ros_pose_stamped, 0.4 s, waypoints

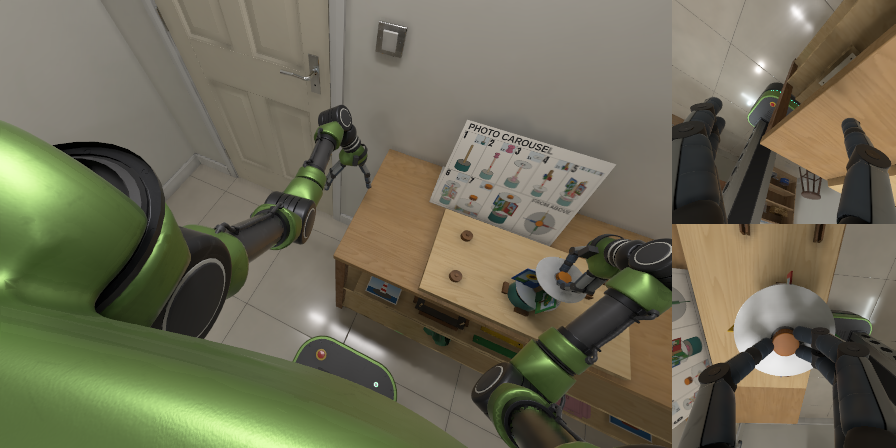R 542 -381 211, -3 -1 -100, -98 -18 3, 21, tips 0 -20 145, 12 18 146, -12 19 146. L 638 251 98, -30 -2 -95, 53 -84 -15, 126, tips 0 75 145, 12 -74 147, -12 -74 147. Base. Camera 94 29 870, 44 22 -87, 44 -90 0
right_pose: {position: {x: 0.5418, y: -0.3807, z: 0.2108}, orientation: {x: 0.768, y: -0.640, z: -0.008, w: 0.010}}
right_gripper: {position: 0.0212}
right_thumb: {thumb_x: 0.0000, thumb_y: -0.0196, thumb_z: 0.1453}
right_index: {index_x: 0.0115, index_y: 0.0184, index_z: 0.1462}
right_middle: {middle_x: -0.0115, middle_y: 0.0191, middle_z: 0.1464}
left_pose: {position: {x: 0.6377, y: 0.2508, z: 0.0977}, orientation: {x: -0.947, y: -0.283, z: 0.147, w: 0.035}}
left_gripper: {position: 0.1261}
left_thumb: {thumb_x: 0.0000, thumb_y: 0.0752, thumb_z: 0.1454}
left_index: {index_x: 0.0115, index_y: -0.0741, index_z: 0.1465}
left_middle: {middle_x: -0.0115, middle_y: -0.0741, middle_z: 0.1465}
base: {forward: 0.0000, left: 0.0000, turn_left: 0.000}

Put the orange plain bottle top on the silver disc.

right_pose: {position: {x: 0.5417, y: -0.3806, z: 0.2107}, orientation: {x: 0.768, y: -0.640, z: -0.008, w: 0.010}}
right_gripper: {position: 0.0330}
right_thumb: {thumb_x: 0.0000, thumb_y: -0.0264, thumb_z: 0.1458}
right_index: {index_x: 0.0115, index_y: 0.0250, index_z: 0.1465}
right_middle: {middle_x: -0.0115, middle_y: 0.0257, middle_z: 0.1468}
left_pose: {position: {x: 0.6377, y: 0.2510, z: 0.0977}, orientation: {x: -0.947, y: -0.283, z: 0.147, w: 0.035}}
base: {forward: -0.0001, left: 0.0001, turn_left: 0.001}
